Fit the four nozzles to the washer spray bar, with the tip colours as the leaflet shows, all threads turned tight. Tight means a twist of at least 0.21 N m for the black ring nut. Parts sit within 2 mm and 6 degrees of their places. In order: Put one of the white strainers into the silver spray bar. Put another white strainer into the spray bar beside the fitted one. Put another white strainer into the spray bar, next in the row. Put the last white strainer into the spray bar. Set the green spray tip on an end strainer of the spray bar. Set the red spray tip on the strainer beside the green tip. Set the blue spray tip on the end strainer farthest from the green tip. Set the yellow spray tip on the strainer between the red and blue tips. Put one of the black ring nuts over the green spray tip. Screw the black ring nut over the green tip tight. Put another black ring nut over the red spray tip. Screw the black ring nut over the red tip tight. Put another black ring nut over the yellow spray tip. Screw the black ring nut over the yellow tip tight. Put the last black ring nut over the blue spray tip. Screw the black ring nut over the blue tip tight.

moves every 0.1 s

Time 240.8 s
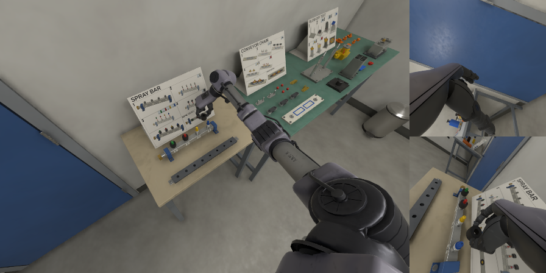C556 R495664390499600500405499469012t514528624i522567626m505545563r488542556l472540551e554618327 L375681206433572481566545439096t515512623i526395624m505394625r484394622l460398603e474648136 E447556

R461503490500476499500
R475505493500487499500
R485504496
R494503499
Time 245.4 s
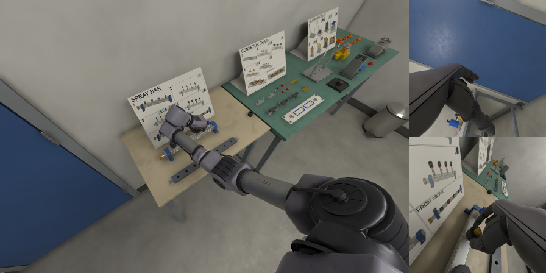C556 R489684378498600501589501546013t514527625i522566625m505545563r488542556l472540551e518639299 L373686206433572482565545439096t515512623i526395624m505394625r484394622l460398603e472654135 E447556

R501500499499538499500
R501500499499523499500
hold
hold
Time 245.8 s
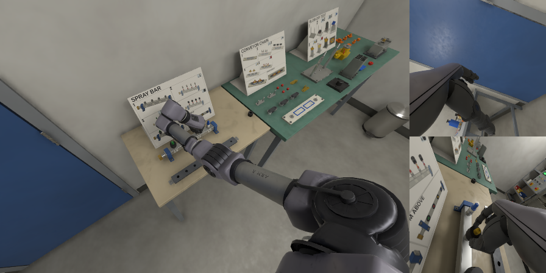C556 R489684377499600500598500520013t515527625i522566625m505545563r488543555l472540551e510628305 L373687206434572482566545439096t515512623i526395624m505394625r484394622l460398603e472654135 E447556

hold
R501500500500496499500t502512497i499490497
R501500500500489499500t501504499i500496499
R501500500500481500500t500499500i500501500
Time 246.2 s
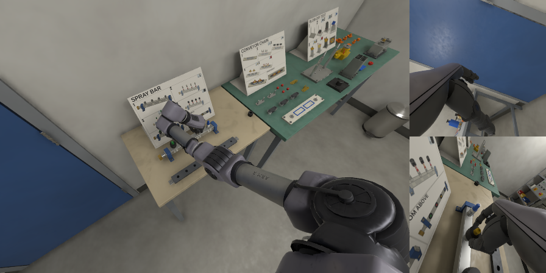C556 R489684377500600500595500531015t516526625i522566625m505545563r488543555l472540551e511630304 L373686206434572482566545439096t515512623i526395624m505394625r484394622l460398603e472654135 E447556

R501500501500472500500
R501500501500461500500i500501500
R501501501500452500500t499500500i500501500
R502501500500448500500t499498500i500503500
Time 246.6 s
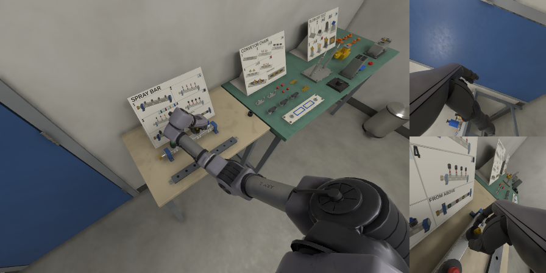C556 R490678379500600500560500580017t515524625i522568626m505545563r488543555l472540551e524637297 L375681206434573481566545439096t515512623i526395624m505394625r484394622l460398603e474648135 E447556

R501500501500447500500
R500499502500448500500t500498500i500501500
R499499502500447501500m500499504r500498504l500499503
R499500501500448501500m500499507r500499505l500499504
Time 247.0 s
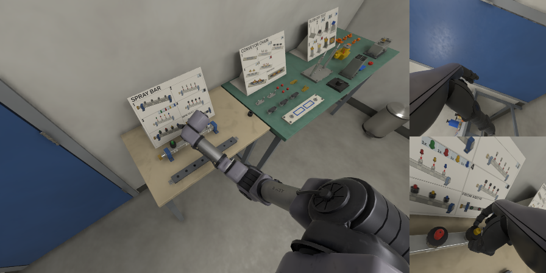C556 R490678379501600500487501599019t515522625i523570626m505544565r488542557l472540553e543645294 L375681206434573482566545439096t515512623i526395624m505394625r484394622l460398603e474648135 E447556

R499500501500447501500t500500499m500498507r500500506l500499504
R499499501500448501500m500500506r500499506l500499504
R499499502499448501500m500500504r500499505l500499504
R499499501499448501500m500501503r500498504l500499503
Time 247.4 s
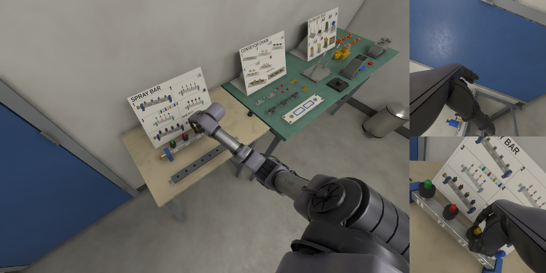C556 R489678380502600501422501562019t515522624i523570626m505543573r489541564l473538558e559642303 L375681206434573482566545439096t515512623i526395624m505394625r484394622l460398603e474648135 E447556

R498499501499448502500l500499502
R498499501498448501500t500501500m500500501
R499499501498448501500
R498498500499447501500
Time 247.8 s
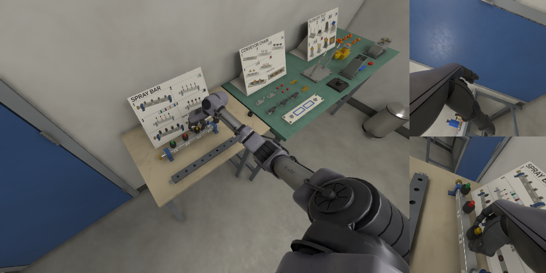C556 R489678380501600501401501490018t515523624i523570626m505543574r489540566l473538559e557632315 L375681206434572481566545439096t515512623i526395624m505394625r484394622l460398603e474648135 E447556

R499498500499449501500
R498499499498456500500
R498499499498465500500
R499498498499479500500
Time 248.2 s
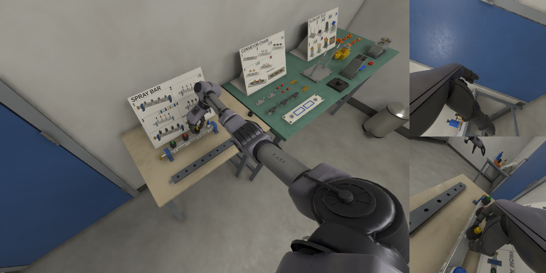C556 R488684379499600500423500436018t515523624i523570626m505543574r489540566l473538559e536623324 L373686206433572482565545439096t515512623i526395624m505394625r484394622l460398603e472654135 E447556

R499498498499492499500
hold
hold
R499499500500505500500i500498500
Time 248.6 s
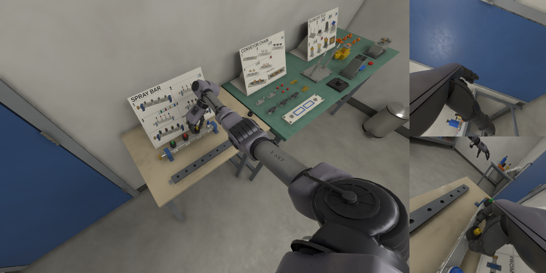C556 R488678380500600500425500434018t515523624i523570626m505543574r489540566l473538559e533614326 L375681206434572481566545439096t515512623i526395624m505394625r484394622l460398603e474648135 E447556

R500499500500511500500t500504500i500495500
R501500500500519500500
R501501500500526500500t500501500
R501501500500538500500t501508498i499491497m500500499r500500499
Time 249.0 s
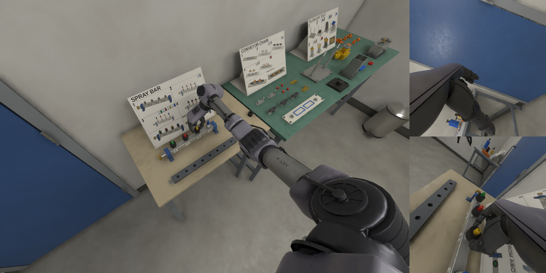C556 R488678380501600500411501455015t514525624i522567626m505543574r489540566l473538559e544623322 L375681206434573482566545439096t515512623i526395624m505394625r484394622l460398603e474648135 E447556

R501501500501547501500t502517496i498482494m500500497r500500497l500500497
R502500500501552501500t502520494i498480492
R502500500500552501500t503519495i498482493m500500497r500500497
R501500500501552501500t505518495i499481493m500500497r500500497l500500498
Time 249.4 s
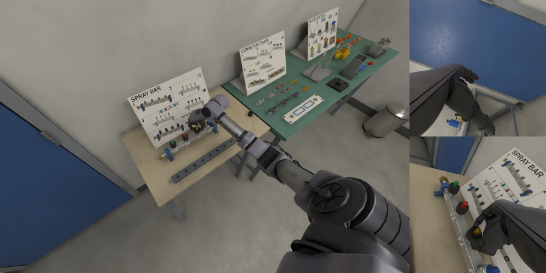C556 R489678380501600499406501535012t512527624i522565625m505543571r489540562l473538556e561635312 L375681206434573481566545439096t515512623i526395624m505394625r484394622l460398603e474648135 E447556

R501500500501553501500t506517496i499482494m500500497l500500498
R501500500501554500500t506516496i499483495m500500497r500500497l500500498
R501500500501552500500t506515496i499484495m500500497r500501497l500501498
R501500499501554499500t505513497i499485495m500500497l500501498
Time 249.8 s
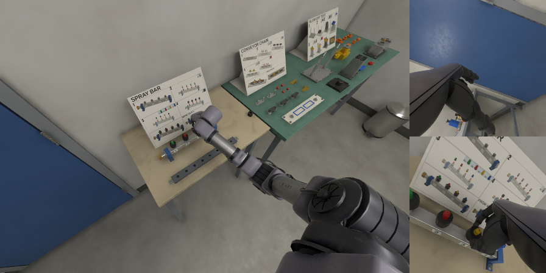C556 R489678379499600499458500591012t514527624i522566626m505544567r489540559l473538554e555644299 L375681206434572481566545439096t515512623i526395624m505394625r484394622l460398603e474648135 E447556

R501500499501554499500t504511497i499487496m500500497r500501498l500501498
R500500499501553499500t503509498i499488497m500500497r500501498l500501498
R500500499500554499500t503509498i499489497m500501498
R499500499500553498500t503509498r500501499l500501499
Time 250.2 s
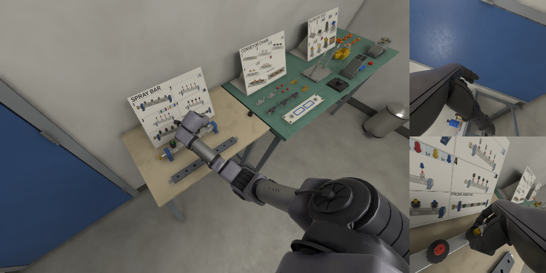C556 R490678379498600500526501597013t515526624i522566626m505544564r488541557l472539552e537644294 L375681206434572481566545439096t515512623i526395624m505394625r484394622l460398603e474648136 E447556

R499500499500552498500t503509498i499490497m500501499r500502499l500501499
R499500498500554498500t503509498i499491497
R499500498499552499500
R499500499499545499500
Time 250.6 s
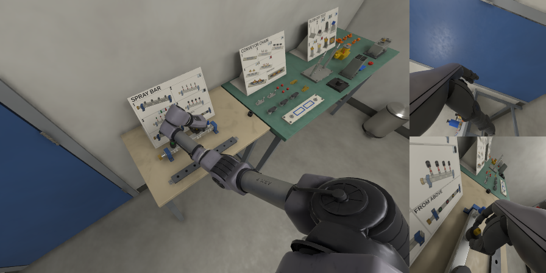C556 R489684378499600500590501544014t515526624i522565625m505545563r488543556l472540551e518638299 L374687206433572482565545439096t515512623i526395624m505394625r484394622l460398603e472654135 E447556

R499499499499536498500t503512497i499488496
R500499499499521498500t503514497i499486496
R500499499
R500499499500501500500t504515496i499485495
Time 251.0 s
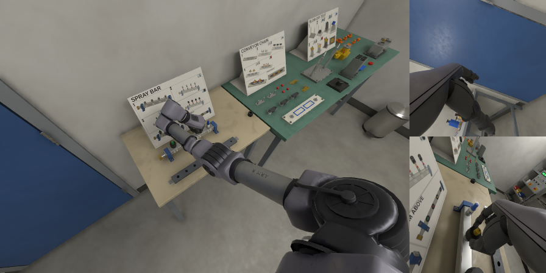C556 R489678378500600500598500520014t514526624i522565625m505545563r488543556l472540551e510621306 L375681206434572481566545439096t515512623i526395624m505394625r484394622l460398603e474648135 E447556

Rt504514496i499486495
Rt503513497i499487496
Rt503512497i499488496
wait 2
R499499500
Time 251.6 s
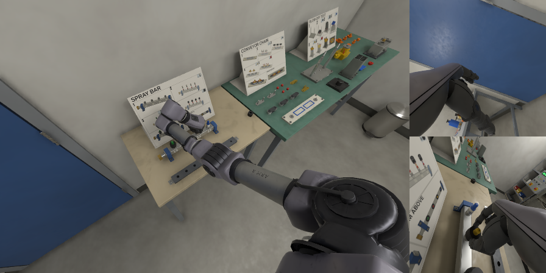C556 R489678378500600500598500520014t515526624i522565625m505545563r488543556l472540551e511622306 L375681206434572481566545439096t515512623i526395624m505394625r484394622l460398603e474648135 E447556

hold
hold
R500499500500495500500t501506499i499493498
R500499500500489500500t500499500i500499500
